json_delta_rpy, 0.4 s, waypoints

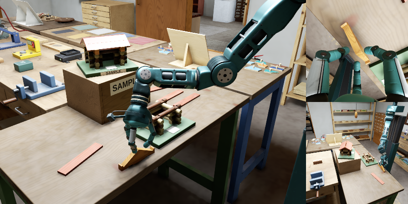R 379 402 72, 1 2 -100, 43 -90 -1, 42, tips 0 -30 152, 25 15 152, -25 14 152. Base. Camera -220 984 648, 60 -67 -44, -74 -67 1

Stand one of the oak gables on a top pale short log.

{"arm": {"position": {"x": -2.1, "y": 1.5, "z": -42.6}, "rotation": {"roll": -1.2, "pitch": 0.7, "yaw": 0.1}, "thumb": {"thumb_x": 0.0, "thumb_y": -0.1, "thumb_z": 0.0}, "index": {"index_x": -0.4, "index_y": 0.4, "index_z": 0.1}, "middle": {"middle_x": 0.3, "middle_y": 0.4, "middle_z": 0.0}}, "base": {"forward": -0.1, "left": 0.0, "turn_left": 0.0}}
